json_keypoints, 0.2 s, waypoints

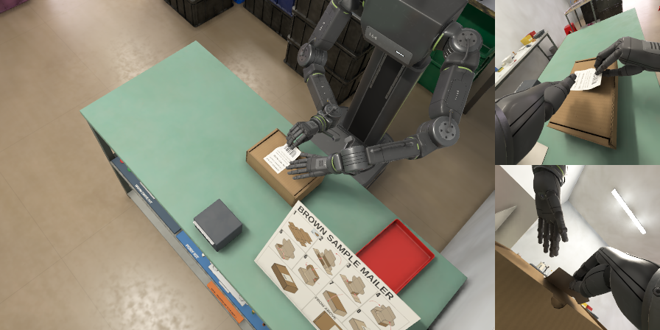R 600 -6 907, 88 -10 -47, 47 -5 88, 0, tips 12 35 104, 16 43 105, 3 45 105, -10 38 101, -23 40 92. L 623 108 922, -20 -7 -98, -60 80 7, 24, tips 47 -87 63, 22 -118 85, 4 -129 85, -15 -122 82, -34 -104 70. Base. Camera 1260 352 2084, -37 -31 -88, -70 71 4
{"right": {"points": [494.7, 6.4, 963.3, 595.0, -5.5, 897.8, 604.4, -6.5, 915.4], "thumb": [11.8, 35.4, 103.9], "index": [15.5, 42.9, 105.4], "middle": [2.8, 44.5, 105.1], "ring": [-9.8, 38.3, 101.3], "little": [-22.7, 39.9, 91.8]}, "left": {"points": [646.8, 116.2, 1038.9, 609.4, 125.2, 923.1, 635.8, 90.3, 920.2], "thumb": [46.9, -86.9, 62.5], "index": [22.1, -118.0, 84.7], "middle": [3.6, -128.7, 85.4], "ring": [-15.0, -121.8, 82.2], "little": [-33.7, -104.3, 70.5]}, "base": [0.0, 0.0, 0.000]}

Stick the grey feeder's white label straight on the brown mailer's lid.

{"right": {"points": [494.8, 6.0, 963.0, 595.1, -5.8, 897.5, 604.5, -6.9, 915.1], "thumb": [15.4, 50.5, 97.8], "index": [16.3, 31.0, 100.3], "middle": [3.3, 40.6, 103.2], "ring": [-10.2, 37.1, 100.2], "little": [-22.7, 40.4, 91.7]}, "left": {"points": [659.7, 73.8, 1018.3, 629.1, 91.1, 901.5, 649.5, 52.3, 898.7], "index": [22.9, -120.1, 81.5], "middle": [3.7, -128.7, 85.3], "little": [-34.0, -104.1, 71.0]}, "base": [-0.1, 0.1, 0.000]}
